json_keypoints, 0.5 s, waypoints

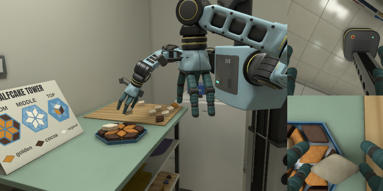R 514 -270 113, 42 -24 -88, -48 -88 1, 69, tips 19 -43 131, 19 43 131, -19 44 131, -19 -44 131. L 360 337 270, 0 0 -100, 0 -100 0, 112, tips 19 66 131, 19 -66 131, -19 -66 131, -19 66 131. Base. Camera 545 885 419, -11 -97 -21, -99 12 -4
{"right": {"points": [464.3, -241.8, 218.8, 535.7, -231.4, 113.1, 492.6, -309.3, 113.9], "thumb": [18.6, -42.5, 131.1], "index": [18.6, 42.7, 131.3], "middle": [-18.6, 43.8, 131.2], "ring": [-18.6, -43.8, 131.2]}, "left": {"points": [360.5, 337.1, 390.2, 360.3, 271.4, 270.1, 360.2, 403.1, 270.3], "thumb": [18.6, 66.1, 131.0], "index": [18.6, -66.1, 131.0], "middle": [-18.6, -66.1, 131.0], "ring": [-18.6, 66.1, 131.0]}, "base": [0.0, 0.0, 0.000]}

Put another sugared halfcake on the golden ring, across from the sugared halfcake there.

{"right": {"points": [480.5, -200.2, 188.1, 553.0, -190.6, 83.0, 508.2, -267.7, 82.9], "thumb": [18.6, -42.7, 131.1], "index": [18.6, 43.3, 131.3], "middle": [-18.6, 35.8, 131.2], "ring": [-18.6, -35.8, 131.2]}, "left": {"points": [359.8, 337.0, 390.4, 359.8, 271.2, 270.4, 359.7, 402.9, 270.4]}, "base": [0.3, -0.4, 0.000]}
